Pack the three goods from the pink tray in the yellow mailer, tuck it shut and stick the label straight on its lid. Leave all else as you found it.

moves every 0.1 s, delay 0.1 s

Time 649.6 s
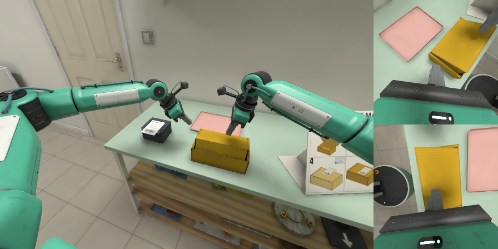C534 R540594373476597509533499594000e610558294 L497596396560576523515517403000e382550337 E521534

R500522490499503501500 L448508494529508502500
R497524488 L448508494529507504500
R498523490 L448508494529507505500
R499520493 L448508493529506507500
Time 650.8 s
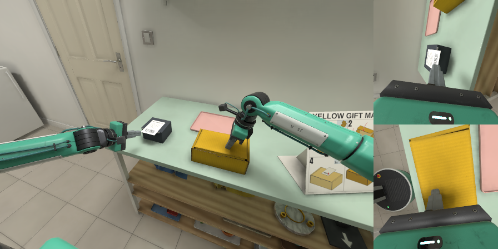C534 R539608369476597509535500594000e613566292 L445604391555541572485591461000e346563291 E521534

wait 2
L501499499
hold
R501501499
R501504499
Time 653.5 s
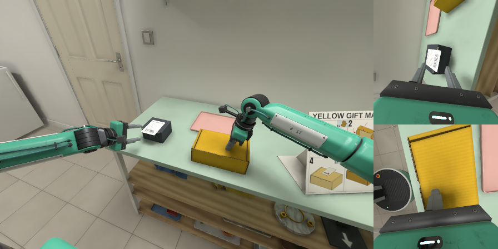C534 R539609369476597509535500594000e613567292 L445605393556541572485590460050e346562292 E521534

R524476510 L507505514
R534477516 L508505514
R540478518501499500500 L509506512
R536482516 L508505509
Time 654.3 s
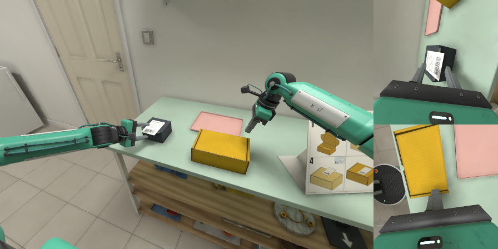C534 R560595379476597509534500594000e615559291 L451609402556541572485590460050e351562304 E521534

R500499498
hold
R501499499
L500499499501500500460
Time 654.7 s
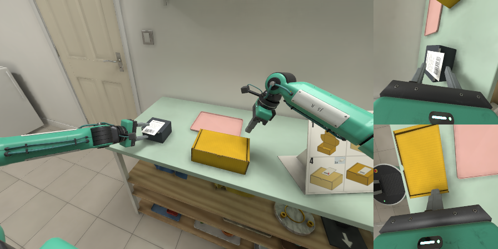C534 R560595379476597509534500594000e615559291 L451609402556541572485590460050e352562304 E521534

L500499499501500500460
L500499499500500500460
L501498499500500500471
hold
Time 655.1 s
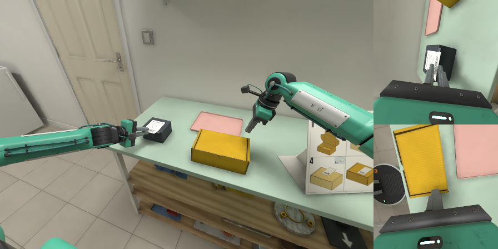C534 R560595379476597509534500594000e615559291 L451609403556541572485591461010e351562304 E521534

hold
L500499498
L500493499
L501485500
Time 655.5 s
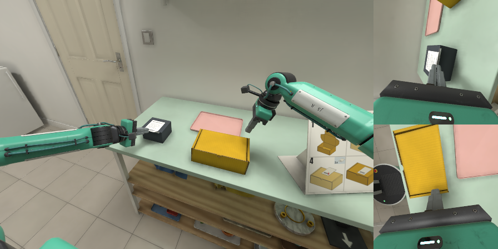C534 R560595379476597509534500594000e615559291 L451609403556541572485591461000e351562304 E521534

L501480501
L502477501
L504472501
L508468501
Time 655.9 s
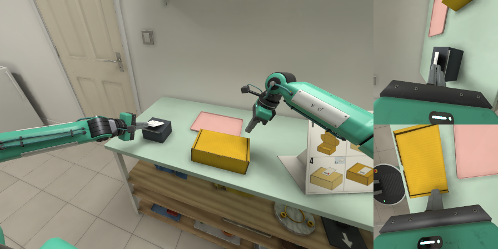C534 R560595379476597509534500594000e615559291 L452600403556541572485591461000e351561303 E521534

L519473497
L531482492499500501500
L541487489e517492527
L548490487499500501500e521491533
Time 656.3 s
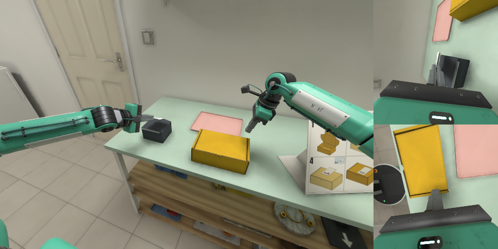C534 R560595379476597509534500594000e615559291 L461590402556542571484590460000e354560307 E521534

L550492485499500500500e525492535
L550495483498500500500
L549495482
L549497481499500501500
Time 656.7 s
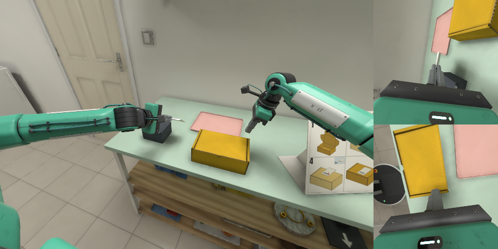C534 R560595379476597509534500594000e615559291 L486587394556544570484589457000e367556325 E521534

L549497481499500501500
L550498481499500501500e542494535
L549498481e546494533
L549498481499500500500e546495530
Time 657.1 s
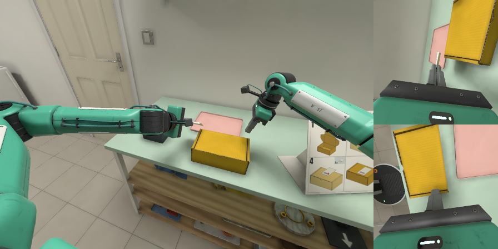C534 R560595379476597509534500594000e615559291 L505587387555546570483588456000e380555336 E521534

L549498481498500500500
L549498481
L546498482499500501500
L542498484499499501500e549494517
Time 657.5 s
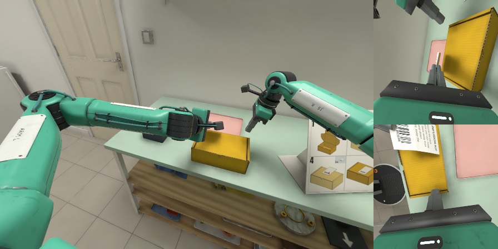C534 R560594379476597509534500594000e615558291 L526586378555547569482587454000e401552348 E521534

L532498487
L520499491
L508499495
L502499498
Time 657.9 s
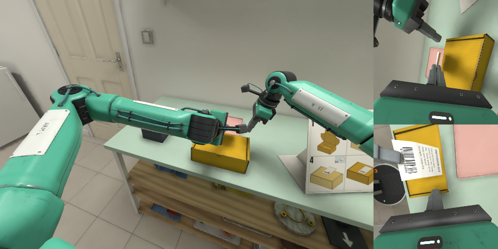C534 R560594379476597509534500594000e615558291 L538585374554548569482587453000e417550353 E521534

hold
hold
L502507498
L503514496499499500500
L503516496
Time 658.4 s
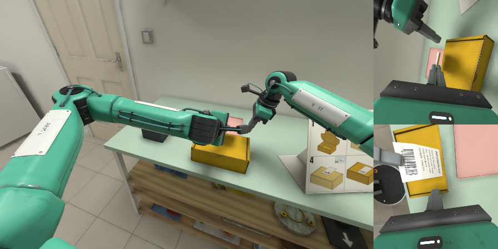C534 R560594379476597509534500594000e615558291 L539588373554548569482587453000e419552354 E521534

R499499499 L502514497500499500500
R491501502 L500513496
R481503506 L498513494
R469507512 L497514492
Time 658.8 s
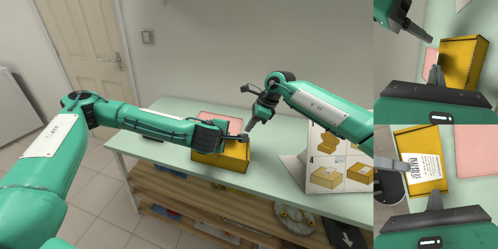C534 R558594379476597509534500594000e614558292 L539593372553549570483586452000e420556354 E521534

R461510515 L496514492
R465516513 L497514492
R475521509500500500500 L498513493e502506501
R487521504 L499511494
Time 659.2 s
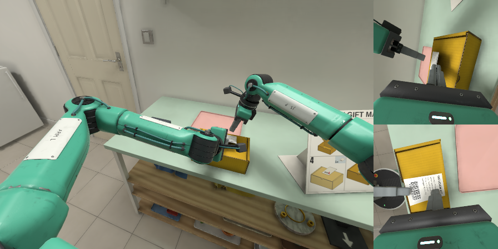C534 R544599385476597509533500594000e602560299 L538600369553549570483586452000e420560354 E521534

R496516500 L500509495
R500509498 L500506497
hold
hold
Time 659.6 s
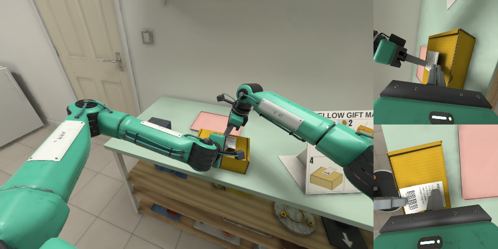C534 R540607387476597509534500594000e600564300 L538605368553549570483586452000e420563354 E521534

hold
hold
R500499499
R500501499
R500503499
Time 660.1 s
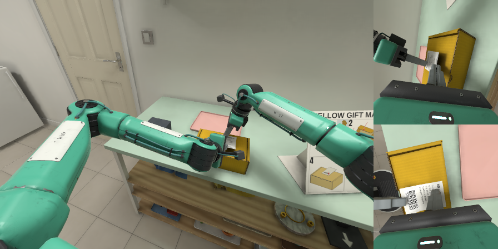C534 R540607387476597509534500594000e600564300 L538605368553549570483586452000e420563354 E521534

R500504499
R500504499
R500504498
R501504498
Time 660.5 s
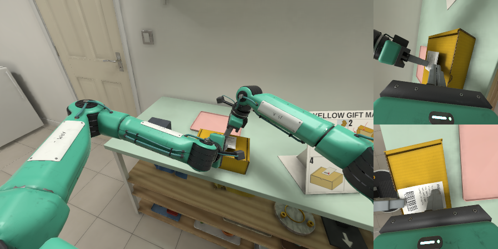C534 R540609387476597509533500594000e600565300 L538605368553549570483586452000e420563354 E521534

R501505499
R500499499
hold
hold
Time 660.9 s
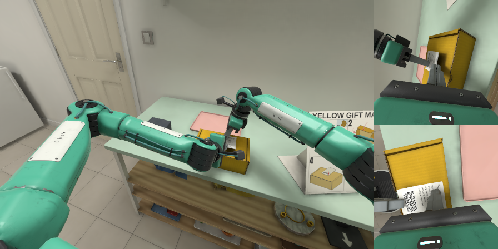C534 R540610387476597509533500594000e600565300 L538605368553549570483586453000e420563354 E521534

hold
hold
hold
L500499499500500500514
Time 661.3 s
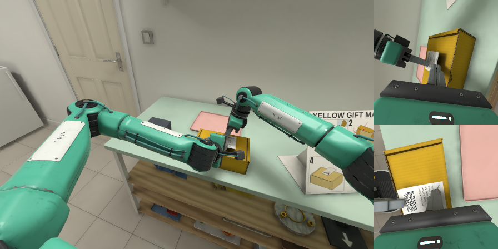C534 R540610387476597509533500594000e600565300 L538605368553549570483586452000e420563354 E521534

R501501499
R502502499 L500498498
R502503499 L496495492
L491491487
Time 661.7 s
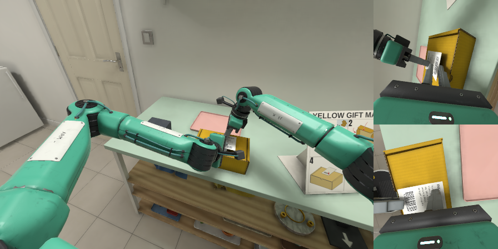C534 R540610387476597509533500594000e600565300 L538605368553549570483586452014e420563354 E521534

L486488487
R501501499 L482486491
R501494499 L475485503
R500487496 L468484516e461488486
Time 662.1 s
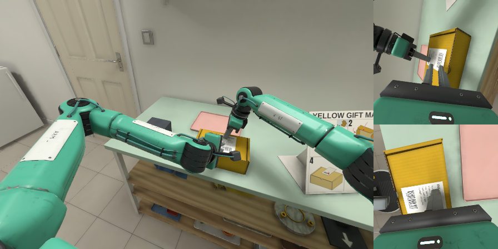C534 R540610387475597509533500594000e600565300 L532600363553549570483586452014e415560353 E521534

R496485486e508495497 L462482523e453487482
R493491477 L460481525e451490478
R493500479 L461481526e455490476
R496511484 L464485525
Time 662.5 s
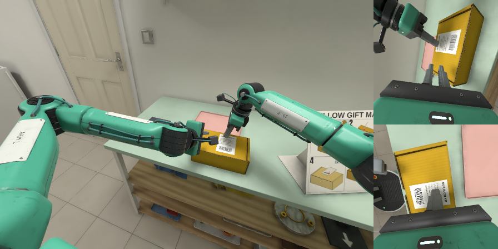C534 R539605382476597509534499594000e603563298 L516593373553549569483586452014e395555345 E521534

R499513492 L474488519
R500511497 L484492511
R501506499 L492496504
R501501499 L498498501
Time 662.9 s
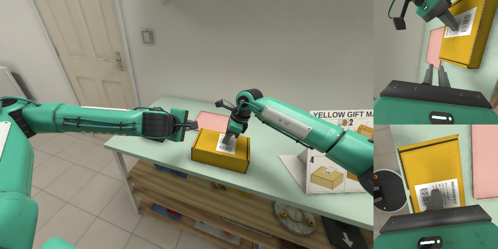C534 R538609378476597509534500594000e606566297 L504587382553549569483586452014e382553338 E521534

R500493498
R499485496
R496484486
R493491477
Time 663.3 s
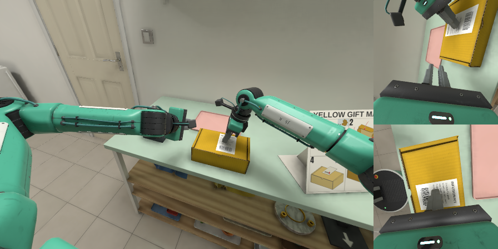C534 R537607377476597509534500594000e606564297 L503587382553549569483586452014e381553337 E521534

R494502478
R496510485
R498513493
R499512497
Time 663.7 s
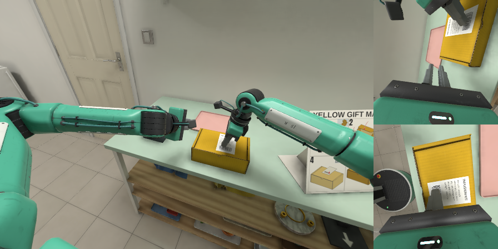C534 R534608369476597509534500594000e610566294 L503587382553549569483586452014e381553337 E521534

R500507498
hold
R501496499
R501490499
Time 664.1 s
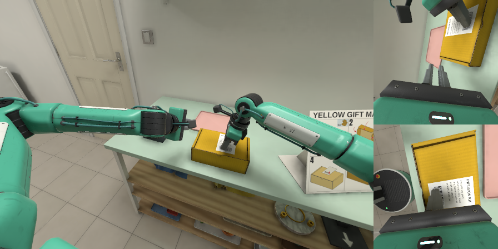C534 R534610369476597509534499594000e610566294 L503587382553549570483586452014e381553337 E521534

R500485499
R500486498
hold
R501497499
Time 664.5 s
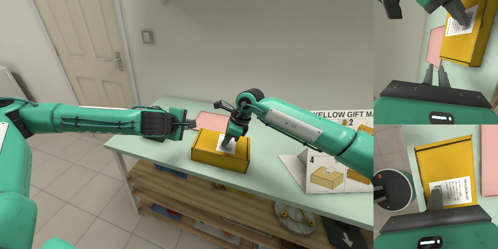C534 R534605369476597509534500594000e610564294 L503587382553549569483586452014e381553337 E521534

hold
hold
R503489497500500500540 L500499498500500500540
R508478495500500500540 L500499498500500500540
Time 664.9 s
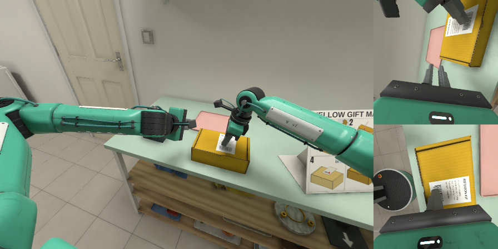C534 R534605369476597509534500594000e610564294 L503587382553549569483586452014e381553337 E521534

R519469490500500500540 L501498498500500500540
R530465485500500500540 L501499499500500500530
R539468479500500501536
R543474476
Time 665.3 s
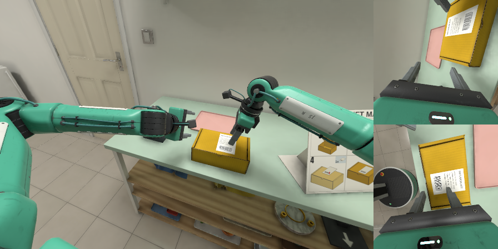C534 R542593365476597509534500594065e616558290 L503587382553549569483586452081e381553337 E521534

R544476476500500500500
R540479478
R530484483
R520490489
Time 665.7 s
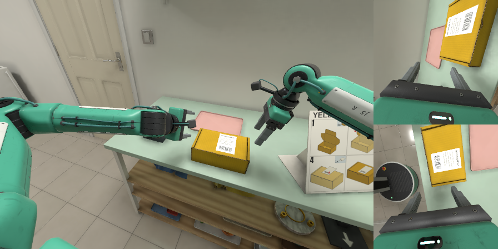C534 R562581354475596509534499594080e631554276 L503587382553549569483586452081e381553337 E521534

R509495494 L500499499
hold
R500499499
hold
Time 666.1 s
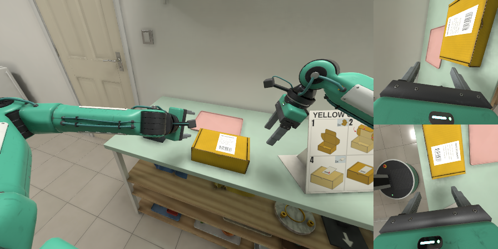C534 R565580352475597509534500594080e632554274 L503587382553549569483586452081e381553337 E521534

hold
hold
hold
hold
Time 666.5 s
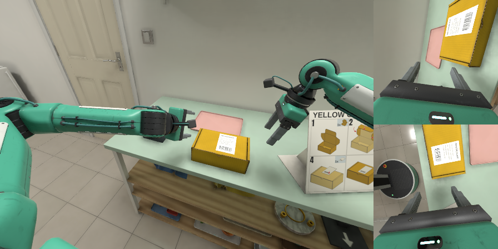C534 R565580352476597509534500594080e632554275 L503587382553549569483586452081e381553337 E521534

hold
hold
hold
hold
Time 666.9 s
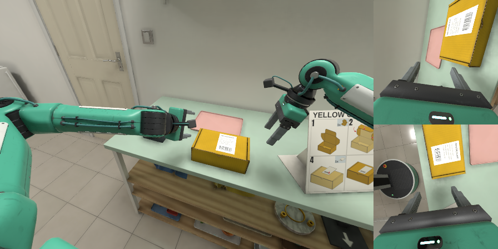C534 R565580352476597509534500594080e632554275 L503587382553549569483586452081e381553337 E521534

done
